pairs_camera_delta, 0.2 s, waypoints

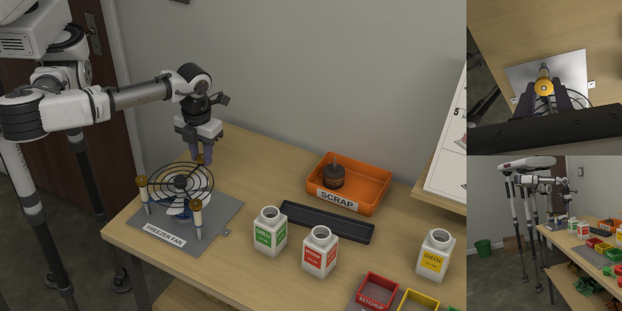R -78 5 1364, 5 76 64, 84 32 -44, 29. Base. Camera 998, -5 -76 -64

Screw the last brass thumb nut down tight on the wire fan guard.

position x=+0 y=+0 z=+0 rotation rx=+0.2 ry=+2.7 rz=+2.2 grip=-29 | base forward=+0 left=+0 turn_left=+0.0
